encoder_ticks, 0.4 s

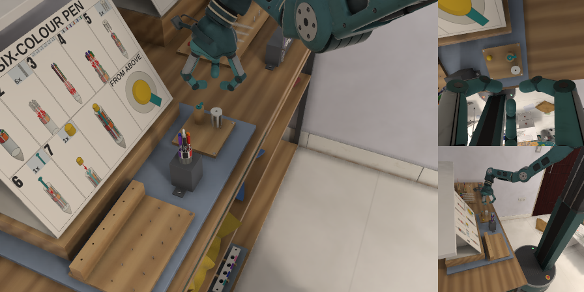R joints 39 37 49 40 -89 85, 505 -249 151, 0 0 -100, -58 -81 -1, 32, tips 0 -25 137, 21 12 137, -21 12 137. Torso joints 834. Base. Camera 146 419 760, 32 -61 -73, -89 -46 0
2488,2467,2605,2506,1038,3013,32,0,-25,137,21,12,137,-21,12,137,834,0,0,2048

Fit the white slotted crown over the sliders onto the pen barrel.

2500,2496,2540,2504,1065,2983,33,0,-25,137,21,12,137,-21,12,137,834,0,0,2048
